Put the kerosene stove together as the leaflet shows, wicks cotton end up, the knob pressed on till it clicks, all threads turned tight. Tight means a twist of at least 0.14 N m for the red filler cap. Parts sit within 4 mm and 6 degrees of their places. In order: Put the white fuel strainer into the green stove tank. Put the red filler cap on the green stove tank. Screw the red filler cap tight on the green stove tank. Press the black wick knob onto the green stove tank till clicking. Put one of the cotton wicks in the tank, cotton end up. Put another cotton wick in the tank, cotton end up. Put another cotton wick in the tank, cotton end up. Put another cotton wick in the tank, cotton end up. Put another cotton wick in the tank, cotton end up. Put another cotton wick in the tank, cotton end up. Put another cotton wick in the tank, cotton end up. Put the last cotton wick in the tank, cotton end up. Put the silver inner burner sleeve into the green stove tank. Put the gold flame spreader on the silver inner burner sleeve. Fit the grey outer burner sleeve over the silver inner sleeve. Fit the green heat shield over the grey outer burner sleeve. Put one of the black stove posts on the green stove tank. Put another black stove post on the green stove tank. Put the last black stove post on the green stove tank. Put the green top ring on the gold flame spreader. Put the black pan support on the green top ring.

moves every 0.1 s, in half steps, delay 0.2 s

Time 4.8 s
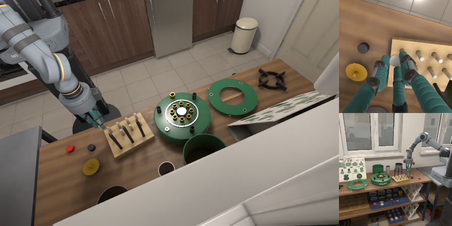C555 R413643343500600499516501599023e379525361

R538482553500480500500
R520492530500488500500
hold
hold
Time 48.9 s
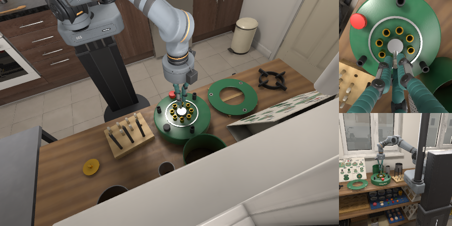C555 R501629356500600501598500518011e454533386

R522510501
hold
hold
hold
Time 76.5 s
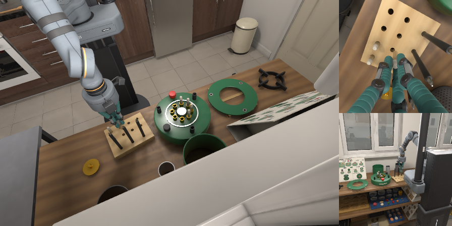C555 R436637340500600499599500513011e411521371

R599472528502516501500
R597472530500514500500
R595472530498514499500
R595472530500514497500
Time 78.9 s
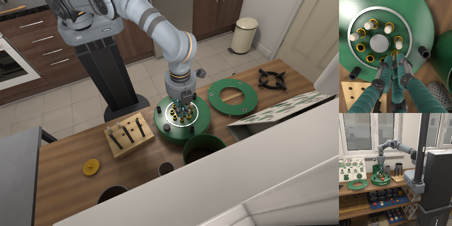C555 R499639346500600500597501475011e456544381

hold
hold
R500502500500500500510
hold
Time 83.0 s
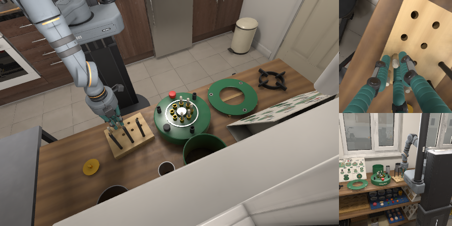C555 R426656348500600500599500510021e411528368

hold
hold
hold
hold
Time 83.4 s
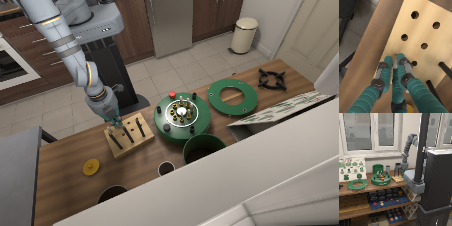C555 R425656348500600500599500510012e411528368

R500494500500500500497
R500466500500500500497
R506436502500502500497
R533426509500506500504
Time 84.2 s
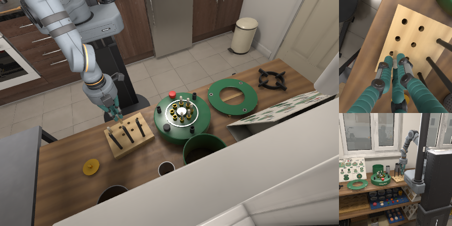C555 R432641350500600500600500506011e412518375

R600474527500514500500e553504529
R599474524498514499500
R599476524500514497500
R600476527501514498500
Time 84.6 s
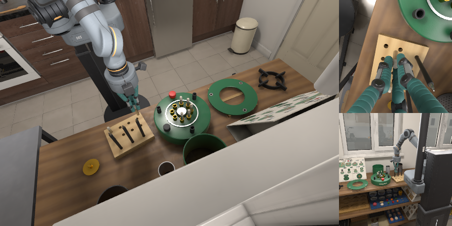C555 R450635355499600500600501496011e424517381

R600478527500512500500
R601482525500512500500
R597490524498514499500
R576512519498512499500
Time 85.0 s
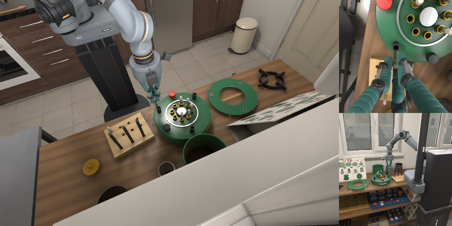C555 R472630360500600501599501486011e436519387

R549530511498508499500
R522526504500506497500
R506510502
hold
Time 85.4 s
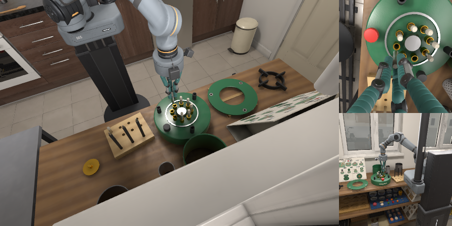C555 R491631365499600500597501476011e449525390

hold
R500510500
R498522499
R498532499
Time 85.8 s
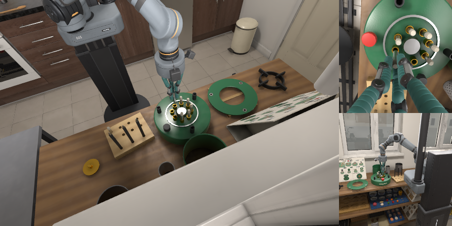C555 R492632365500600500597500475011e449526390

R498534499
R501532498
R500526500
R500514500
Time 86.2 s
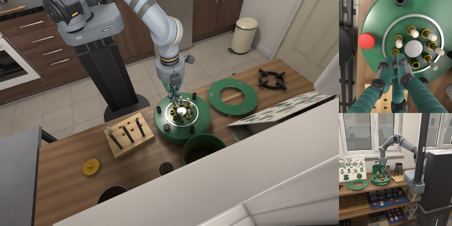C555 R491638365500600500597500475011e450530389

hold
hold
R500502500502500501510
hold
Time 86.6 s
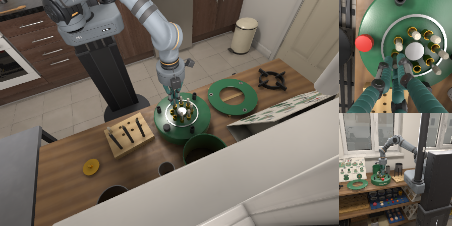C555 R491641365500600500597500475011e451531388

hold
R500500500
hold
hold
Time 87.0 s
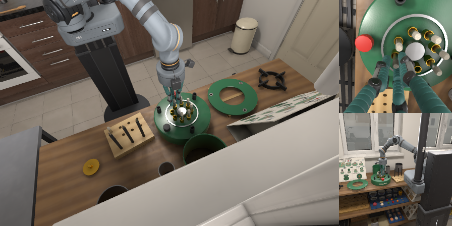C555 R491642365500600501597500475019e451532388

R500480500
R500444500
R483432492500494500500
R451450479499486502500
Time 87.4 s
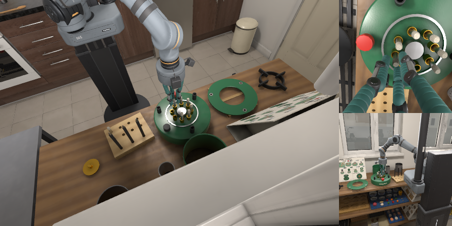C555 R491639365500600501597500475021e451531388

R422482464499480502500
R406510455500480500500
R400524453502480501500
R400526453502480501500
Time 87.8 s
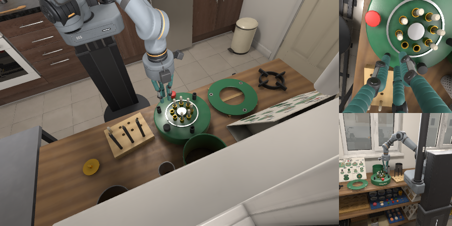C555 R480630359500600499599500486021e442522387

R402526455500480500500
R399526455500480500500
R399526455502478501500
R400526453502480501500e433514463
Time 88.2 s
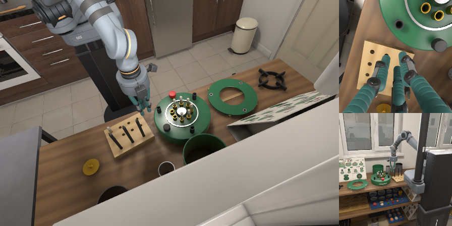C555 R458636350500600500600500501021e429521379

R400526453499480502500
R400526453499480502500
R407524458500482500500
R420522463500484500500
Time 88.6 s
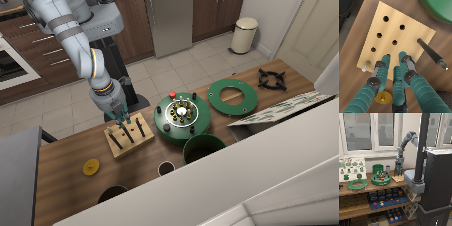C555 R436642340500600500599500517021e415523371

R445514474500488500500
R476506489
R497500498
R502500501499500502500
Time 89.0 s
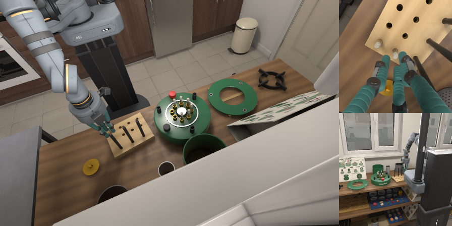C555 R422646333501600501596499527021e404526365

hold
R500500500
R503506500
R503518500
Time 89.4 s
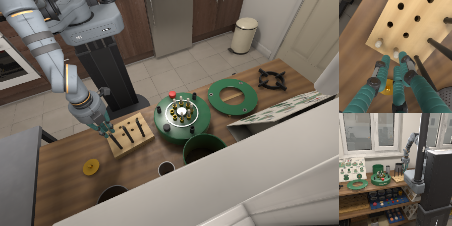C555 R422646333500600500596500527021e404526365

R503536500
R500554500
R500548500
R500524500
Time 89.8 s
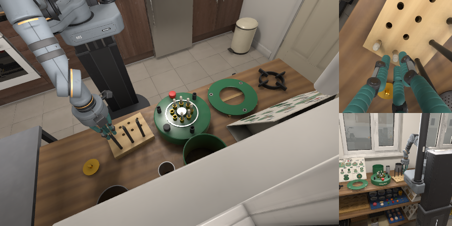C555 R422651333500600500596500527021e405529364

hold
hold
hold
hold
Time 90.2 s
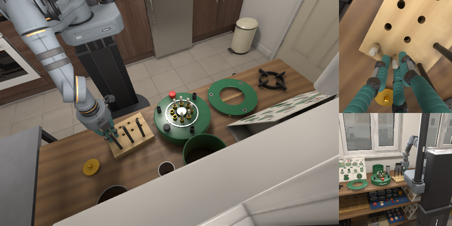C555 R422656333500600500596500527021e406533362

R500500500500500500487
hold
hold
hold
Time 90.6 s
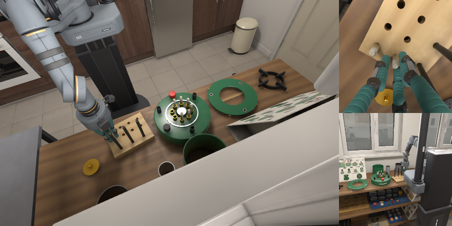C555 R422656333500600500596500527019e406533362

hold
hold
R500482500500500500497
R500448500500500500497
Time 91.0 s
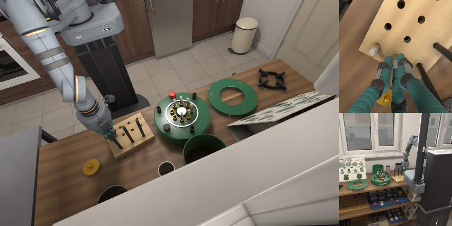C555 R422656333500600500596500527011e406533362

R514434515500502500497
R541448545500502500497
R567468564500502500497
R582478564502504501504
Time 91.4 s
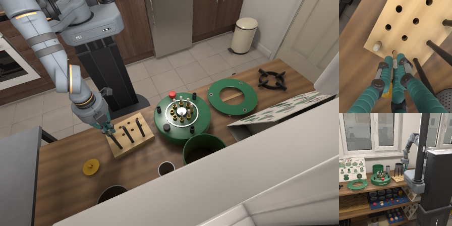C555 R424646335500600500597500526011e405526365

R590482554502504501500
R596482539502504501500
R601482525
R605482513501504498500
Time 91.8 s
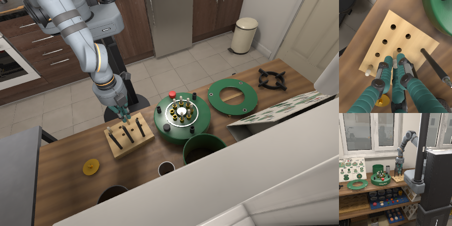C555 R439641347500600500597500524011e416521374

R605482506
R606480501498504499500
R606480499
R606482499498502499500
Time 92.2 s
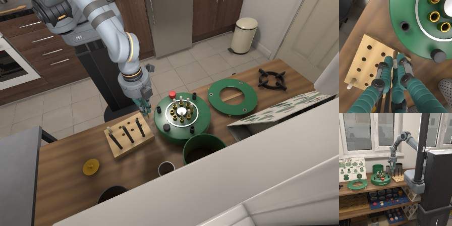C555 R462637350500600501598500521011e430523378

R597484497498502499500
R582486496498504499500
R557490497
R526494499
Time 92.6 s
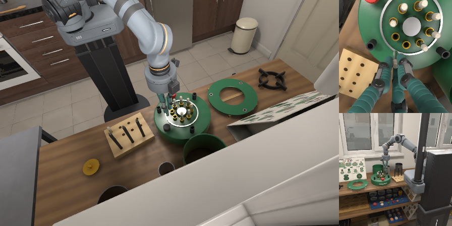C555 R484633350499600500598501519011e444529381

R506498499
hold
hold
R500512500
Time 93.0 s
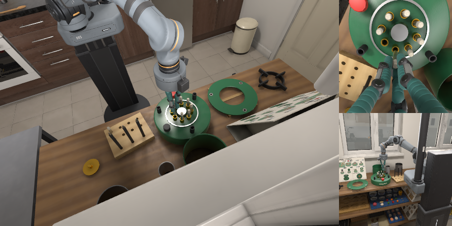C555 R491632350500600500598500518011e449532382

R500524500
R500532500
R500534500
R500532500
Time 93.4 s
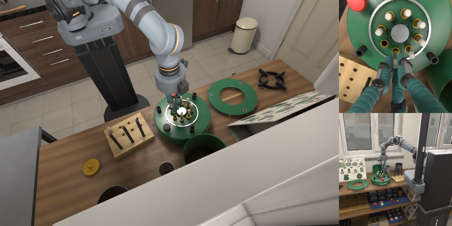C555 R491634350500600500598500518011e450534382

R500526500
R500514500
hold
hold
